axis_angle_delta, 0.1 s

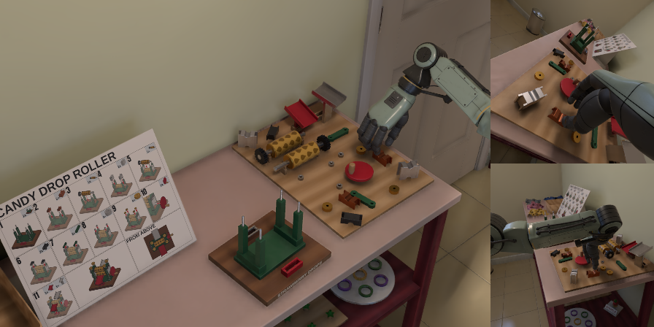R 711 -84 72, 12 -2 -99, 19 98 1, 31, tips 20 31 149, 27 81 150, 5 81 150, -16 82 145. Base. Camera -56 1321 1358, 50 -56 -66, -74 -67 0

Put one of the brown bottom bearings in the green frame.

position: -0.2 -0.7 -0.6; rotation: -0.91 -0.09 -0.41 0.3; gripper: 3.1; thumb: 0.0 0.0 0.0; index: 0.0 0.0 -0.1; middle: 0.0 0.0 0.0; ring: 0.0 0.0 0.0
